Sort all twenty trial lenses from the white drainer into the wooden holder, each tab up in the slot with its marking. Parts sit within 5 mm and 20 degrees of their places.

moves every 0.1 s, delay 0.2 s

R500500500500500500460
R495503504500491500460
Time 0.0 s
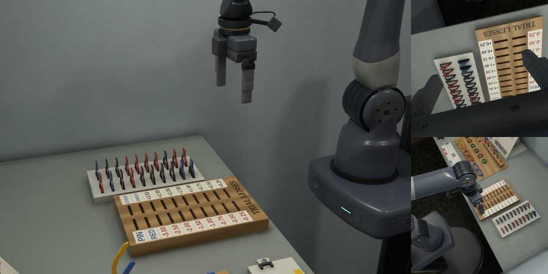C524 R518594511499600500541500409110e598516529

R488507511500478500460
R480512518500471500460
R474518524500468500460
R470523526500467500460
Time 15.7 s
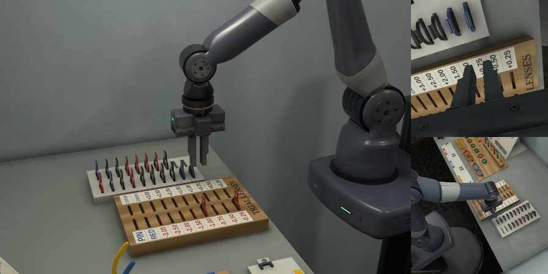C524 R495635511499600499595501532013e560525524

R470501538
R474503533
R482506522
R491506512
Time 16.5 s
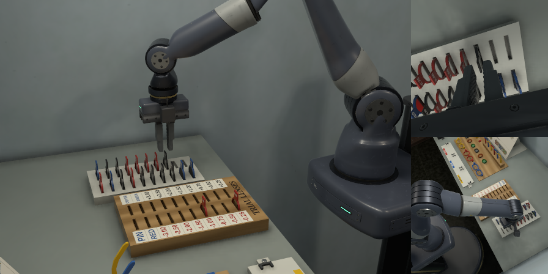C524 R478638532499600500595501532013e548532531

hold
hold
R501499499
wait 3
R501507500
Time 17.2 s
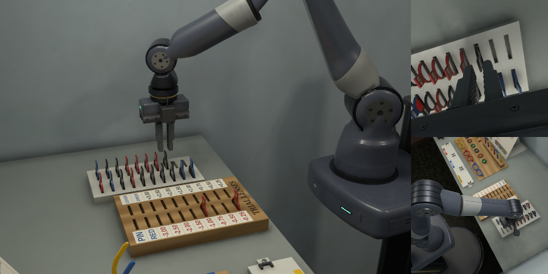C524 R478638532499600500595501532013e548532531

R501514500
R501513500
R501507500
hold
hold
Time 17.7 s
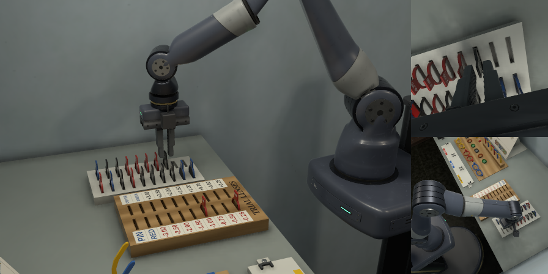C524 R478643532499600500595501532013e546534531

R500499501500499501487
hold
R501499500500500500500
hold
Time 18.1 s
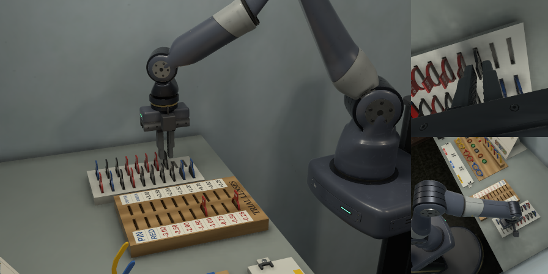C524 R478643532498600500594502533003e546534531

R501498500
R500489501
R500478500
R501469499
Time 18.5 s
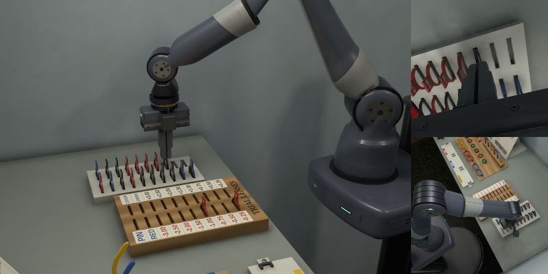C524 R478642532499600500595501533002e547533531

R502466495
R504470482
R505478467
R507488460
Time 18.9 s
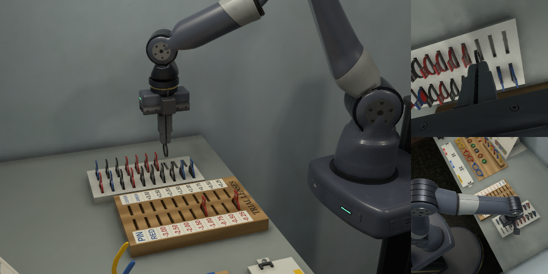C524 R478629530498600500595502532002e554529529

R508496457
R508499457
R508499456
R509500456
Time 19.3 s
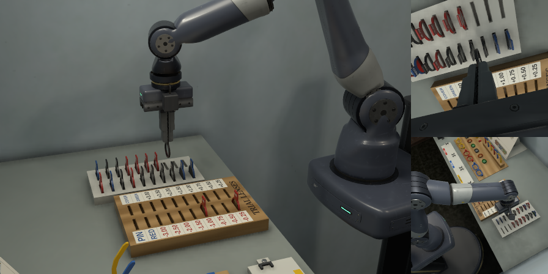C524 R481625512499600500595501533002e556527522

R508501457
R507505460
R507512466
R505521478
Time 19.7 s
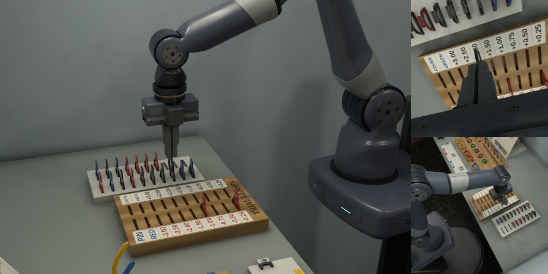C524 R485625493498600500595501533002e557528515

R503526491
R501518498
hold
hold
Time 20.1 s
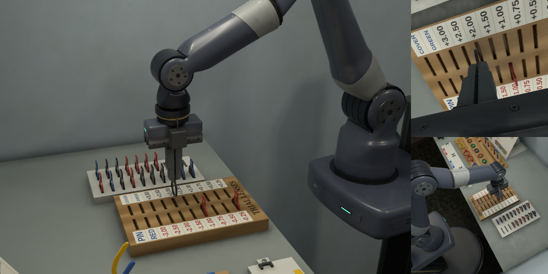C524 R486635485499600500595501533002e553531511

hold
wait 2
R500500502
hold
hold
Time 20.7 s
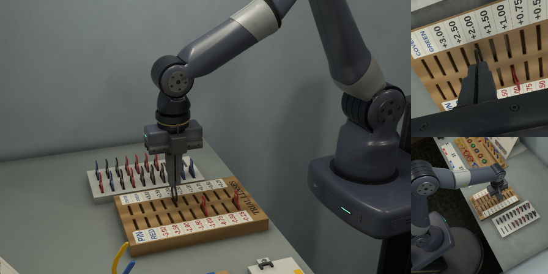C524 R486635485499600499595501533002e553531511

hold
R501506500
R501513499
R501515499500500499500
R501512500
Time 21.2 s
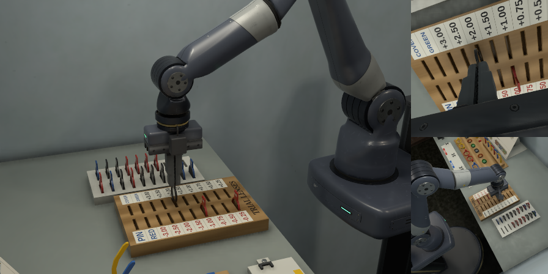C524 R486637485499600499595501533002e552532511

R501507501
hold
hold
R501502501500500500511
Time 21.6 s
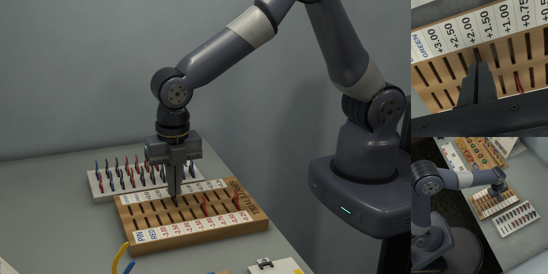C524 R486641485499600500595501533002e551533510

hold
hold
hold
R500494500
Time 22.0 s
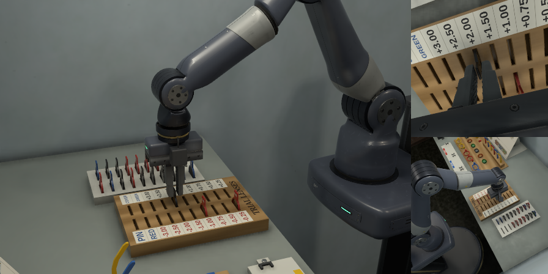C524 R486642485499600500595501533013e550533510

R500485500
R498481508
R494486522
R490493536
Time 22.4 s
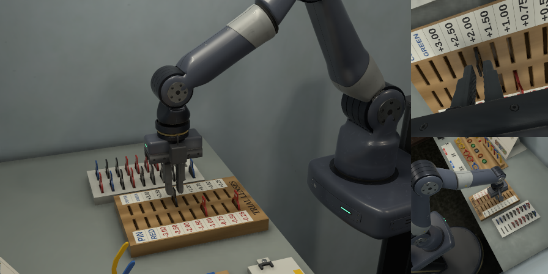C524 R486638485499600500595501533013e552532511

R487498546
R485500551
R485501553
R485501553
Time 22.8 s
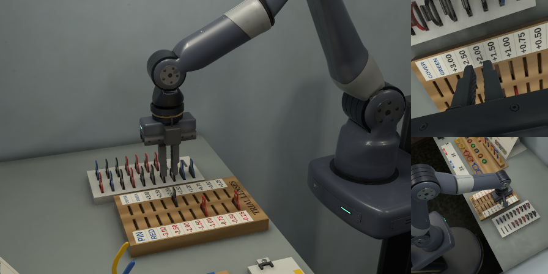C524 R481635501499600499595501533013e550531519

R484501553
R487503545
R492506530
R496505516
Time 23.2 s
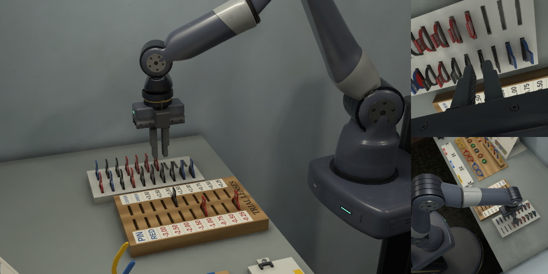C524 R474636524499600499595501533013e546534528

R498502506
hold
R501500500
hold
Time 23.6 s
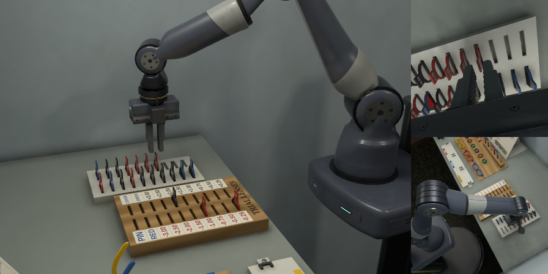C524 R472638530499600500595501533013e545535530

hold
hold
R501499499
hold
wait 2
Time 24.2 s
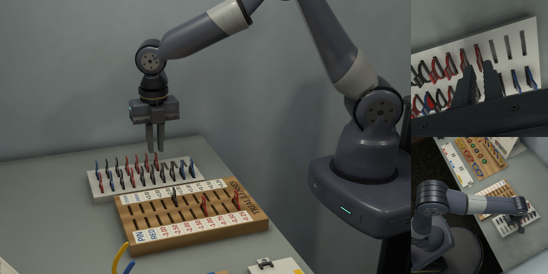C524 R472638530499600500595501533013e545535530

R501507500
R501514500
R501513501
R500506501
R501502500
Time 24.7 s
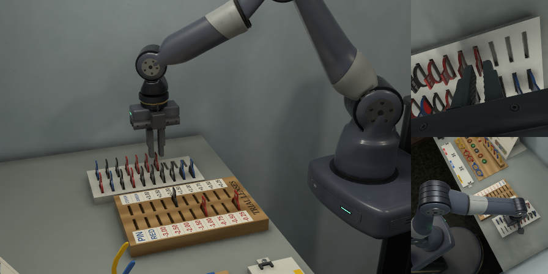C524 R472642530499600500595501533013e543536530

hold
hold
R500500501500501500487
hold
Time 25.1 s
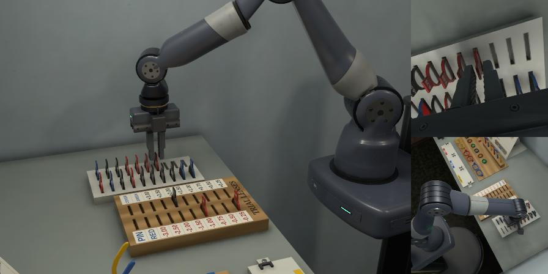C524 R472643530499600500595501533013e543537530

hold
R501499500
R501497500
R501488500
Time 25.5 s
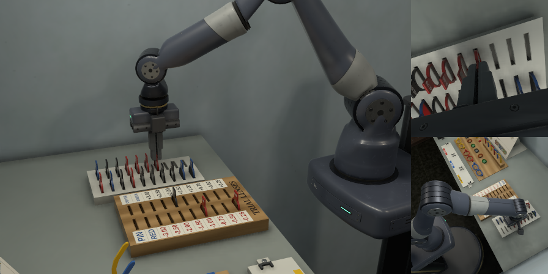C524 R472643530499600500595501532002e542537530

R501478500
R501469499
R503465496
R513470486
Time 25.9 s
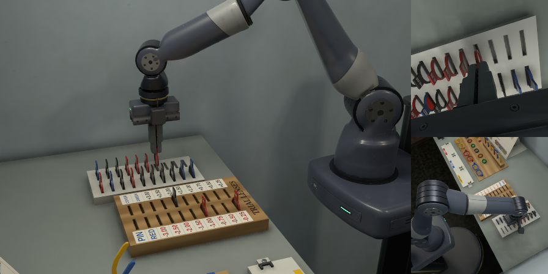C524 R472635530499600500595501532002e546534530

R522478474
R529489465
R533496461
R534499460
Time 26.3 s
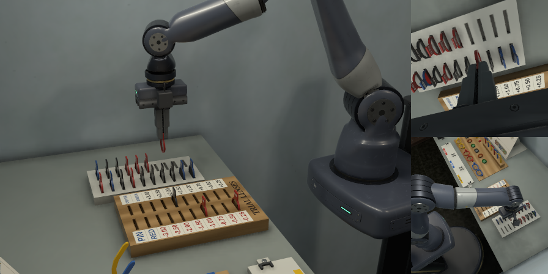C524 R481625520499600500595501532002e556527526

R534499459
R534499459
R535500460
R534500460
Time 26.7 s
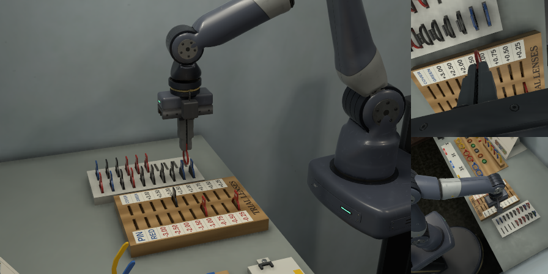C524 R495625502499600500595501532002e566523520

R533500460
R529505465
R524512472
R515522483
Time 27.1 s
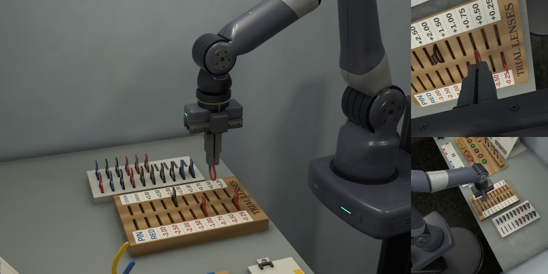C524 R509626485499600500595501532002e573521516

R506527493
R502518498
R501506500
hold
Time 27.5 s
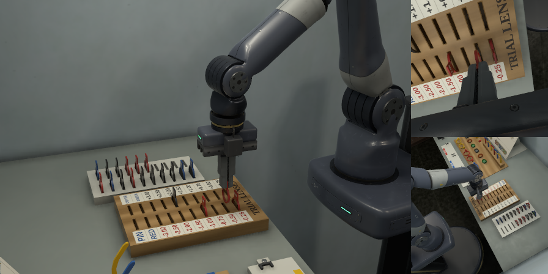C524 R513635480499600500595501532002e570523512

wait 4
R499499501
hold
R500500501
hold
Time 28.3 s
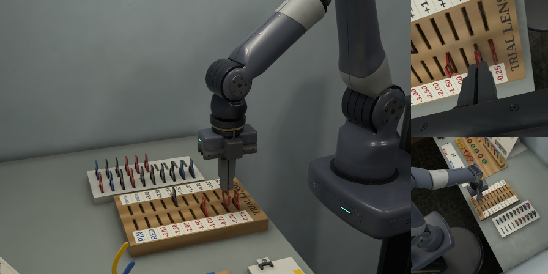C524 R513635480499600499595501532002e570523512

hold
R501507501500499500500
R501514501
R500515501
R500512501
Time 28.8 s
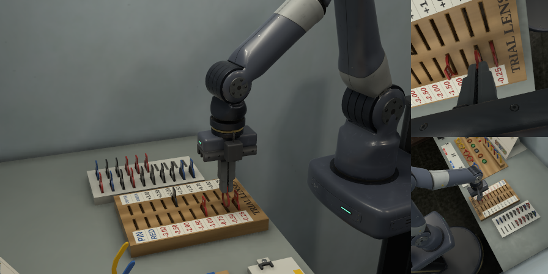C524 R513638480499600500595501533002e568524511

hold
R501502501
hold
hold
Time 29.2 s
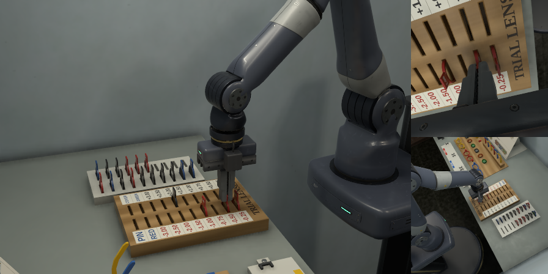C524 R513642480499600500595501533002e566524510

R500499501500500500511
hold
hold
hold
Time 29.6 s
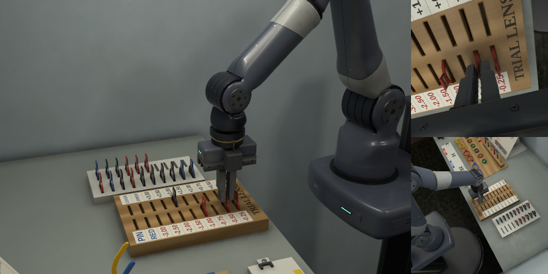C524 R513642480499600500595501533013e567524510

R501498500
R501490500
R498482502
R490483511
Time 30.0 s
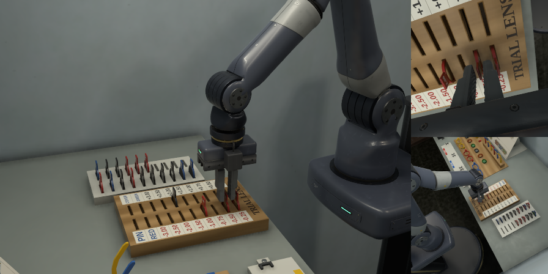C524 R513640480499600500595501533013e568524511

R480489521
R472495530
R467499535
R465501537
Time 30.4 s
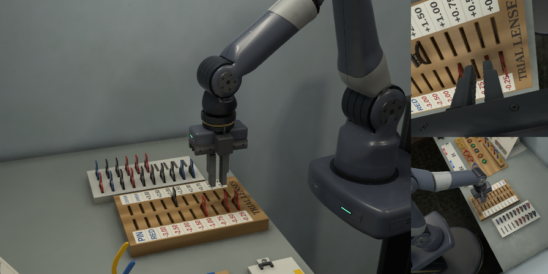C524 R505635488499600499595501533013e566524515

R465501537
R465501537
R465501536
R465501537
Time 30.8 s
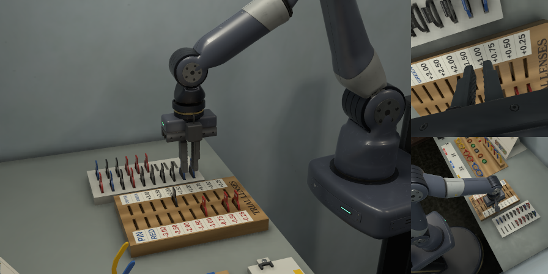C524 R490635504499600499595501533013e557527520

R465500537
R466500536
R467501535
R475505527
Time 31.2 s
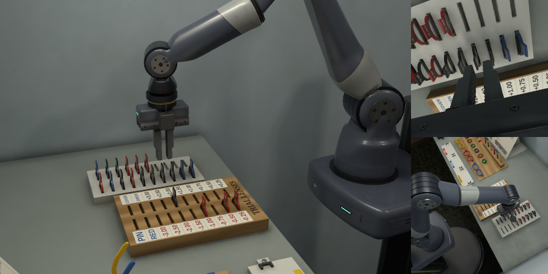C524 R474636520500600499595501533013e547533526

R484507517
R494505507
R499501502
hold
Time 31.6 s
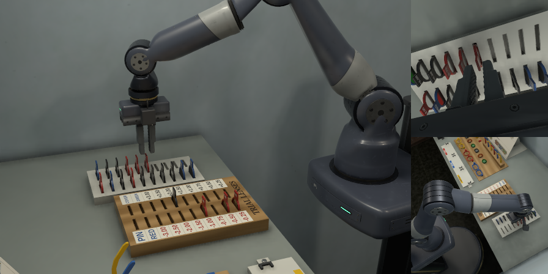C524 R466638528499600500595501533013e541538529

hold
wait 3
R501499499
hold
hold
